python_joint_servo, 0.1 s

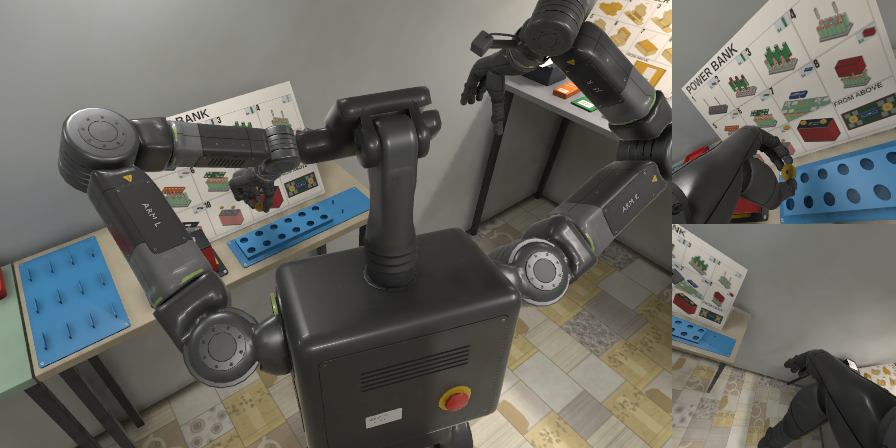R joints 136 68 -68 116 -79 110 -129, 360 -299 339, 0 0 -100, 100 0 0, 96, tips 15 -12 123, 21 106 124, 4 106 125, -13 107 122, -28 104 102. L joints 135 26 -120 113 81 -83 119, 497 130 108, 0 0 -100, -81 -58 0, 17, tips 15 -29 124, 23 -61 125, 6 -62 125, -10 -41 57, -21 -41 51. Torso joints 188. Base. Camera -308 160 761, 71 -18 -67, -27 -96 -2
right.servo_j([2.377, 1.181, -1.185, 2.029, -1.386, 1.918, -2.260])
right.gripper.move(0.096)
right.move_thumb(0.015, -0.012, 0.123)
right.move_index(0.021, 0.106, 0.124)
right.move_middle(0.004, 0.106, 0.125)
right.move_ring(-0.013, 0.107, 0.122)
right.move_little(-0.028, 0.104, 0.102)
left.servo_j([2.358, 0.449, -2.099, 1.980, 1.421, -1.445, 2.070])
left.gripper.move(0.017)
left.move_thumb(0.015, -0.029, 0.124)
left.move_index(0.023, -0.061, 0.125)
left.move_middle(0.006, -0.062, 0.125)
left.move_ring(-0.010, -0.041, 0.057)
left.move_little(-0.021, -0.041, 0.051)
torso.move(0.188)
base.move(0.000, 0.000, 0.000)

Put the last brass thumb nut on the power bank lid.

right.servo_j([2.374, 1.183, -1.185, 2.031, -1.388, 1.916, -2.260])
left.servo_j([2.422, 0.557, -2.147, 2.045, 1.498, -1.569, 2.211])
left.gripper.move(0.002)
left.move_thumb(0.015, -0.040, 0.121)
left.move_index(0.023, -0.057, 0.123)
left.move_middle(0.006, -0.056, 0.123)
left.move_ring(-0.010, -0.042, 0.056)
torso.move(0.189)
